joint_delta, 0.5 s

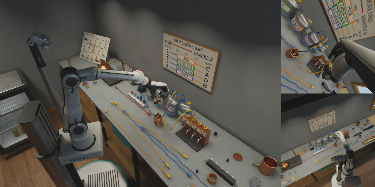R joints -11 2 109 -24 28 -25, 669 71 1125, 25 -38 -89, 85 53 1, 18, tips 24 39 154, 24 94 156, 9 62 105, -14 57 94, -30 55 85. Torso joints 540. Base. Camera 339 -951 2029, 13 78 -61, 98 -21 -6

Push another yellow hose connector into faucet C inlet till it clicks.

R502500500504499496500t500500500i500499500m500499500r500500500l500500500 B504474500
